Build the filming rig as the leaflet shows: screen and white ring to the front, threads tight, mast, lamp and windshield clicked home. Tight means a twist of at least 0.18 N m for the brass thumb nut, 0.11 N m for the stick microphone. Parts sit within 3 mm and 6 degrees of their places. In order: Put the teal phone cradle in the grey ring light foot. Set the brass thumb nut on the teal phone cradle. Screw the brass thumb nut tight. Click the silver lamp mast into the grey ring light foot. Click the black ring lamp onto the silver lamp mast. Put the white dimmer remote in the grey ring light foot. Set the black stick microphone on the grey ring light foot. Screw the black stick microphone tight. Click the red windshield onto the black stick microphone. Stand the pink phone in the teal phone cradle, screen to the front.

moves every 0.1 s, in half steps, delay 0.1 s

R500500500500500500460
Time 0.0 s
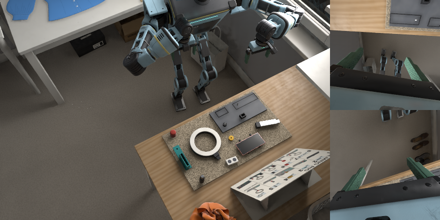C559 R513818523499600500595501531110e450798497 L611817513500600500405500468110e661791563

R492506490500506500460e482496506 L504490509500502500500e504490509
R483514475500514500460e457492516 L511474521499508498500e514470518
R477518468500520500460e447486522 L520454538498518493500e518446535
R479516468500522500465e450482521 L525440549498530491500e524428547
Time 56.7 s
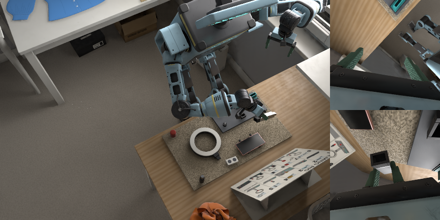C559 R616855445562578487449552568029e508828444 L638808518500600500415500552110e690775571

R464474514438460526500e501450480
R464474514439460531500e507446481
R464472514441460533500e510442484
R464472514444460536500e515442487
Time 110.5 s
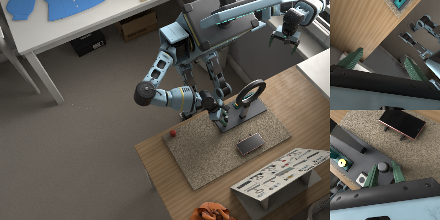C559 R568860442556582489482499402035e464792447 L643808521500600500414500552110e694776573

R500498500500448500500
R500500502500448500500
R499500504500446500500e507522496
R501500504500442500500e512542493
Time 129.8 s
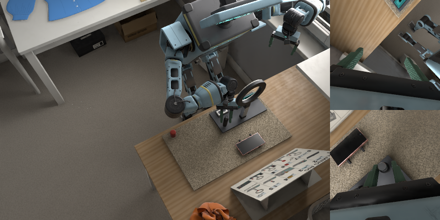C559 R567860440496581441400498505035e499814440 L643808521500600500414500552110e694776573

R502502499500446500500
R504504499502406500500
R503502503502394500500e370464520
R503498505500398498500
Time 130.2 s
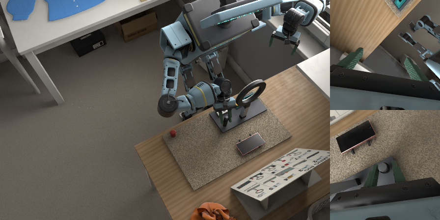C559 R567861440522582447409498458035e480809442 L643808521500600500414500552110e694776573

R505498505500410498500e404466530
R505498505500422498500e430462524
R503498505500430500500
R501500504500434500500
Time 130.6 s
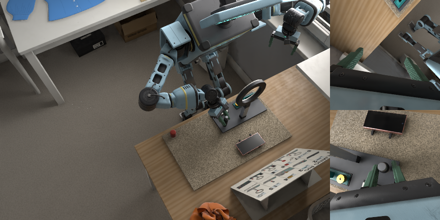C559 R568860441550582472453499412035e465802447 L643809521500600500414500552110e694776573

R500500502502438500500
R500500502502442500500e493480502
R501498502500442498500
R501498502500442500500
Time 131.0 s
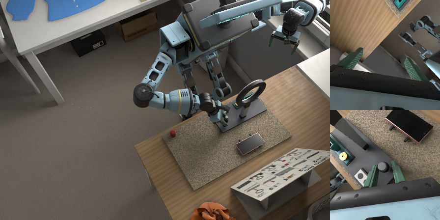C559 R568861442557582498497500400035e462799448 L643809521500600500414500552110e694776573

R501500504500440500500
R499500504500440500500e521524491
R499500504500440500500e527542490
R497502503500428500500e544554486
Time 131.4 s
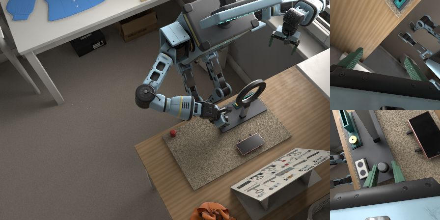C559 R568860442552582523541500409035e467803446 L643808521500600500414500552110e694776573

R497502505500410500500
R497502505500418500465
R500500502500456500500
hold
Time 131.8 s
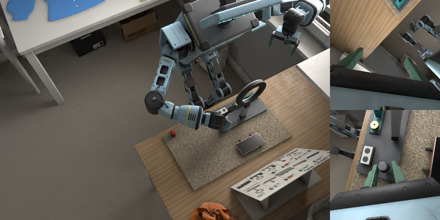C559 R568861443531582548584501445025e479809443 L643809521500600500414500552110e694776573

hold
R500500500500520500500
R500500498500556500500
R503500497500582500500e430482524
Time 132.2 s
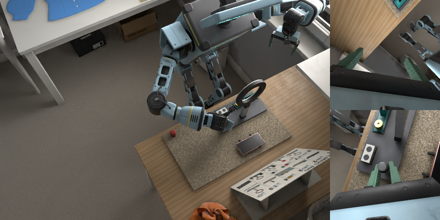C559 R568861443536582545577501437023e474809444 L643809521500600500414500552110e694776573

R501500496500582500500
R501498496500572500500
R501498496500566500500
R499498496500562500500
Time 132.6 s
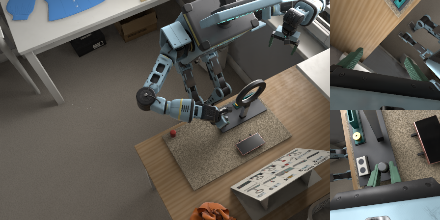C559 R568861442555582517529500404023e463805449 L643808521500600500414500552110e694776573

R499498496500560500500e488486505
R499500496500558500500
R499500498500558500500
R499500498500562500500
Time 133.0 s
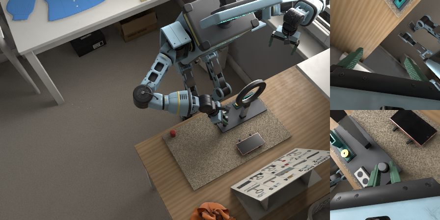C559 R568861442557582490484499401023e462805449 L643808521500600500414500552110e694776573

R497500495500566500500
R497500497500568500500e537520482
R497500497500574500500
R495500495500586500500e583528471
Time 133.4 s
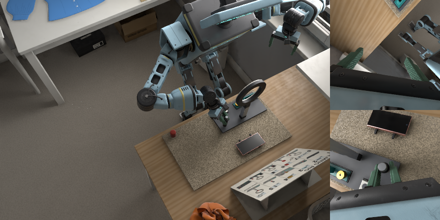C559 R568861441544582463438499422023e471810446 L643808521500600500414500552110e694776573

R495502497500596498500
R493502496500606498500
R492502498500604498500e618536489
R494502499500566498500
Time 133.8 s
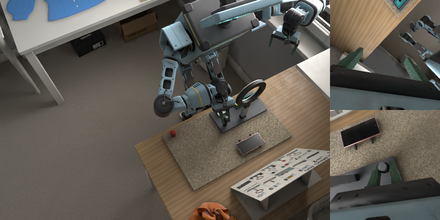C559 R567860440507581442401498485023e496818441 L643808521500600500414500552110e694776573

hold
hold
R498502500500500500500
hold
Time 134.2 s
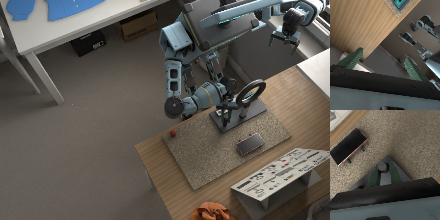C559 R567860440496581441400498504023e499819441 L643808521500600500414500552110e694776573

hold
R498502500500500500514
R498502500500500500512
hold
hold
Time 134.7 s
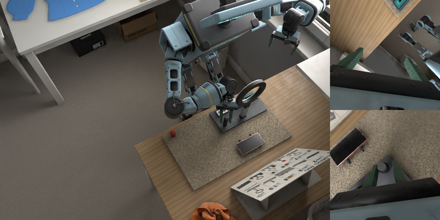C559 R566861440496581441400498505035e498819441 L643808521500600500414500552110e694776573

R500500500500492500500
R502500499500452500500
R506498501500408500500
R505498503500394500500
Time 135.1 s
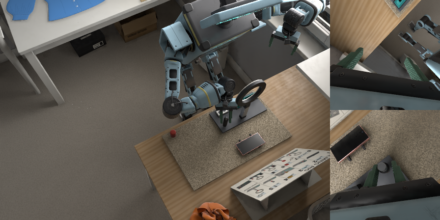C559 R567861440510581443402498480035e487815442 L643809521500600500414500552110e694776573

R505498505500396500500e380458527
R505498505500408500500
R505498505500420498500e428458524
R503500503502426499500
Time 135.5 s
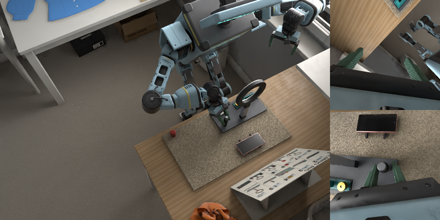C559 R568861441545582464440498420035e467807447 L643808521500600500414500552110e694776573

R501498502502430500500
R501498504500436500500
R501498502500440498500
R500500502500440498500
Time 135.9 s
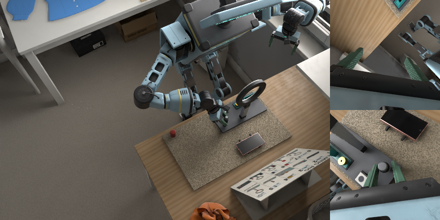C559 R568861442556582492487499401035e461803449 L643808521500600500414500552110e694776573

R500500502500438500500
R501500504500436500500
R501498504500436500500e530518487
R499500504500434500500e534536488
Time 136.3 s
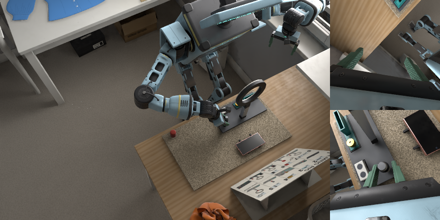C559 R568861442554582519533500406035e465804447 L643808521500600500414500552110e694776573

R497502503500420502500e558554483
R497502505500406502465
R497500503502432500500
R500500502500472500500
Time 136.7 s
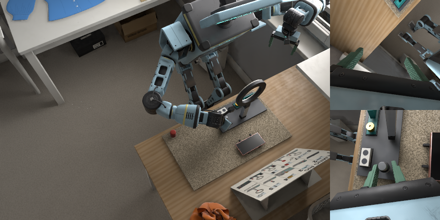C559 R568860443533582547581501442024e478812443 L643808521500600500414500552110e694776573

R498500500
R498500500500504500500
R500500498500536500500
R503502497498574501500
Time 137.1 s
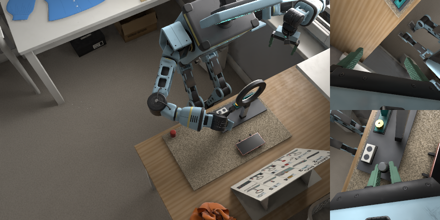C559 R568860443532582547582501443023e476812444 L643809521500600500414500552110e694776573

R503500497498588500500e428480526
R501500496500580500500
R501500496500570500500
R499500496500568500500
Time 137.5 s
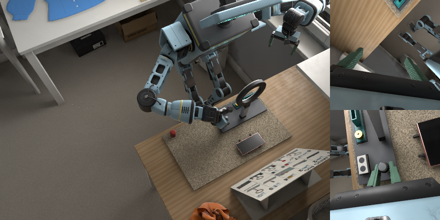C559 R568861442554582519534500406023e463809449 L643808521500600500414500552110e694776573

R499500496500566500500e484488508
R499500496500562500500
R499500496500560500500
R499500496500562500500
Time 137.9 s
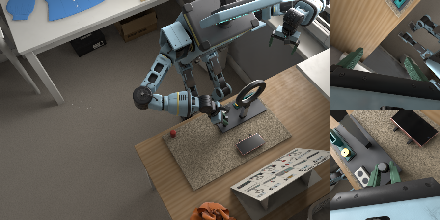C559 R568861442557582491485499401023e461808450 L643808521500600500414500552110e694776573

R497500495500568500500e528514488
R497502495500572500500
R497502495500576500500
R495502495500586500500
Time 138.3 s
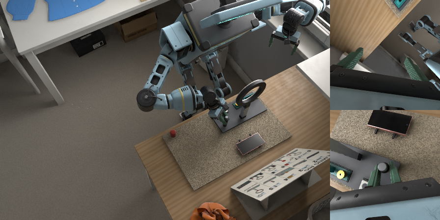C559 R568861441544582463438499422023e470814447 L643808521500600500414500552110e694776573

R495502497500596500500e605540474
R493504496500606498500
R493504496500604498500
R494502499500566500500
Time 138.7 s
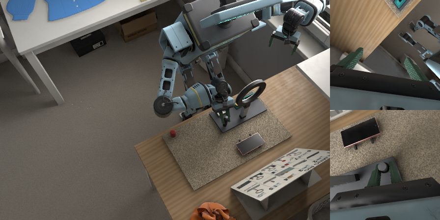C559 R567860440507581442401498485023e495823443 L643808521500600500414500552110e694776573

hold
hold
R498502500500500500500
R500500500
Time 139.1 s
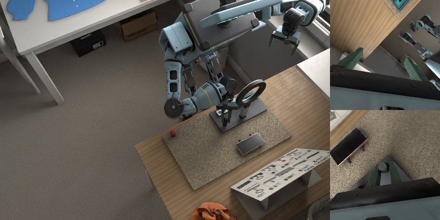C559 R567860440496581442400498504023e498824443 L643808521500600500414500552110e694776573

hold
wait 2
R500500500500500500514
R498502500500500500512
Re497490497
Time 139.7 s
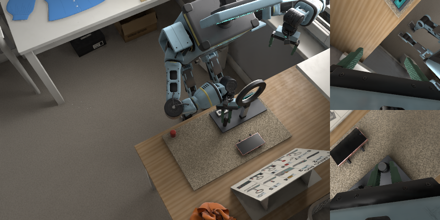C559 R567860440496581442400498505036e498824443 L643808521500600500414500552110e694776573

hold
R500500500500496498500
R502502499500460500500e456472494
R504500499500416500500
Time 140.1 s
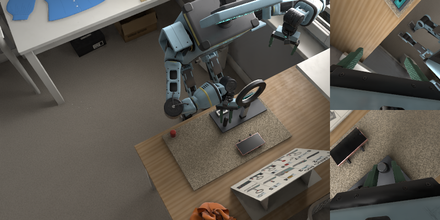C559 R567861440500581442400499499035e494821442 L643809521500600500414500552110e694776573

R503498503500400500500
R505498505500402500500
R505498505500408500500
R505498505500418498500
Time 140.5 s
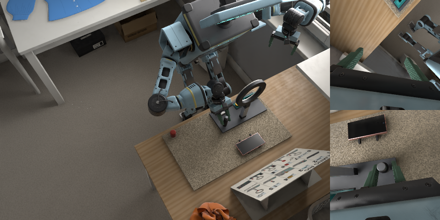C559 R568861441537582456425498434035e471813446 L643808521500600500414500552110e694776573

R503498503500424498500
R501498502500428500500
R501498502500432500500e475472508
R501500502500436498500
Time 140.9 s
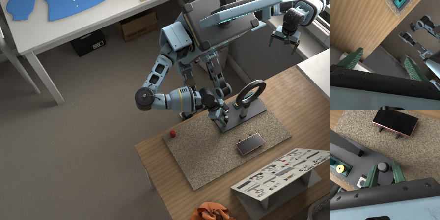C559 R568861442554582483472499404035e461807450 L643808521500600500414500552110e694776573

R501498502500438498500
R501500504500436500500
R501500504500434500500
R499500504500434500500
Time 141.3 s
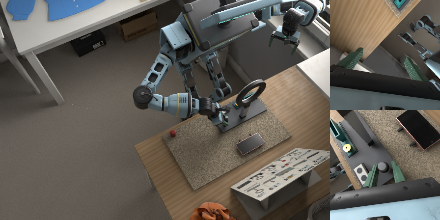C559 R568861442556582511520499402035e463806449 L643808521500600500414500552110e694776573

R499500504500430502500e541532485
R497500505500416502500e560550481
R495502505502406500465
R497500503502432500500
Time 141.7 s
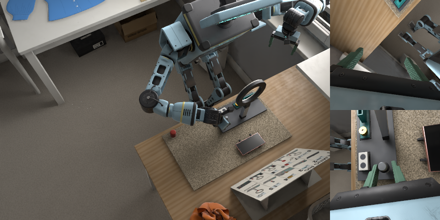C559 R568861443540582541571500430034e475813444 L643809521500600500414500552110e694776573

R500500502500472500500
R500500502
R500500502500504500500
R502500500500534500500
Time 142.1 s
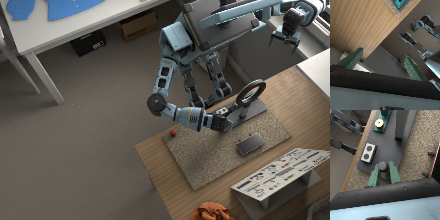C559 R567861443531582549584501446023e479814444 L643808521500600500414500552110e694776573

R504500499498574501500e433486523
R504500499498588501500
R503500497500580500500
R503500497500572500500e457484518
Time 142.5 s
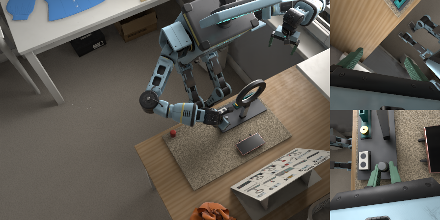C559 R568861442551582527546500411022e465811449 L643808521500600500414500552110e694776573

R503500497500568500500
R503500497500564500500e484488506
R501500496500564500500
R501500496500564500500
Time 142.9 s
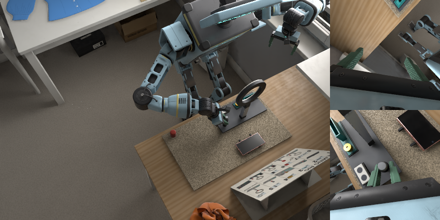C559 R568861442557582497497499400022e460809451 L643808521500600500414500552110e694776573

R501500496500564500500
R501500496500568500500
R499500496500570500500e541526483
R499502496500576498500
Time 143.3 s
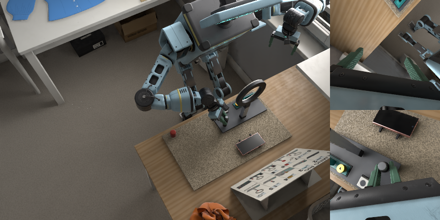C559 R568861441548582469448498414022e466814449 L643808521500600500414500552110e694776573

R498502493500588498500e586538475
R496502493500598498500
R493502494500608498500e624544482
R493502494500602498500e616542495
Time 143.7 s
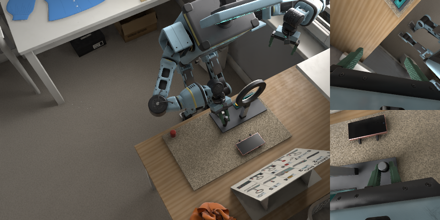C559 R567861441518581445406498467022e489823444 L643808521500600500414500552110e694776573

R495502497500562498500e565524501
hold
hold
hold
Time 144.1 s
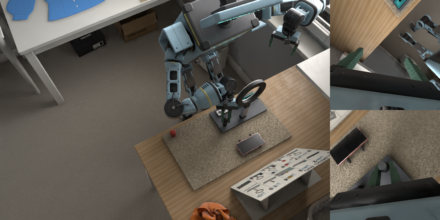C559 R567860441496581441400498504022e498826444 L643808521500600500414500552110e694776573

R500500500500500500500
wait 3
R498500500500500500514
R499502498500500500513
R499502498e497490497
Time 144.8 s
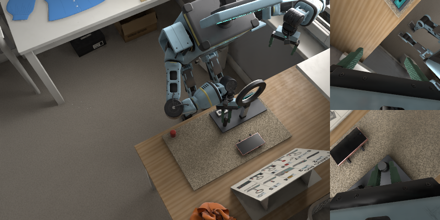C559 R567860440496581441400498504034e498826444 L643808521500600500414500552110e694776573

Re497488495
R500500500500496500500
R502502500500456500500e450470494
R504500499500412500500
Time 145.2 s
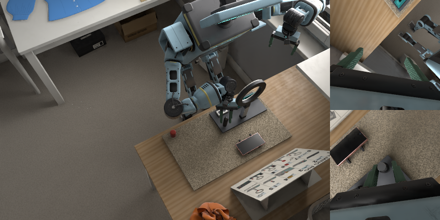C559 R567861440500581441400498498035e494822443 L643809521500600500414500552110e694776573

R503498503500400500500
R503498505500402500500
R505498503500408500500
R505498505502418499500
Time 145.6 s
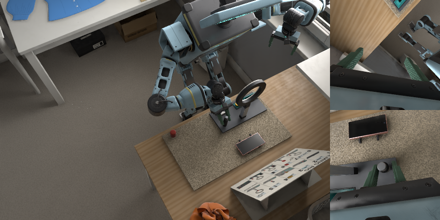C559 R567861441538582456426498432035e470814447 L643808521500600500414500552110e694776573

R503498505502426499500
R501498502500428498500
R501500502500432500500
R501500502500436500500
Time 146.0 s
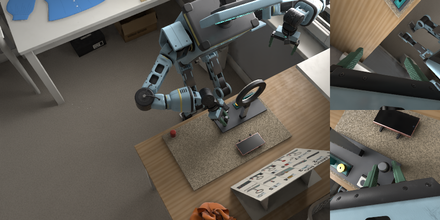C559 R568861441555582484474499403035e461808450 L643808521500600500414500552110e694776573

R501500504500436500500
R499498504500434500500e510490492
R499500504500434500500
R499500504500434500500
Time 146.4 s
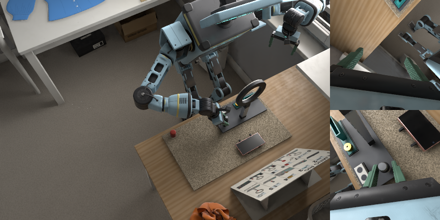C559 R568861442555582512522500403035e463807449 L643808521500600500414500552110e694776573

R499500504500428500500e543532484
R499500504500414500500e566552481
R497502505502408500465
R497500503502440500500
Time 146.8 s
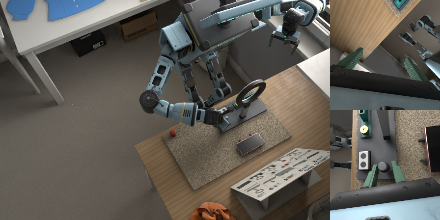C559 R568861443539582542573500432035e476814445 L643808521500600500414500552110e694776573

R500500500500478500500
hold
R500500500498508500500
R500500498498542501500
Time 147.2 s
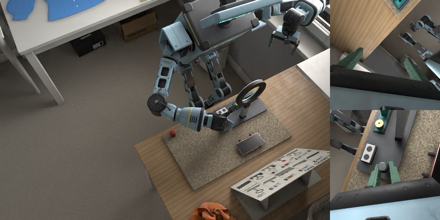C559 R568861443531582549584501446023e478815444 L643808521500600500414500552110e694776573

R503502497500580502500
R501500496500588500500
R501500496500578500500
R501500496500572502500
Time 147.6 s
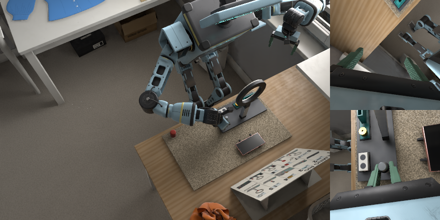C559 R568861443552582525544500410022e465813449 L643808521500600500414500552110e694776573

R501500496500570500500
R499500496500568500500
R499500496500566500500
R499500496500568500500
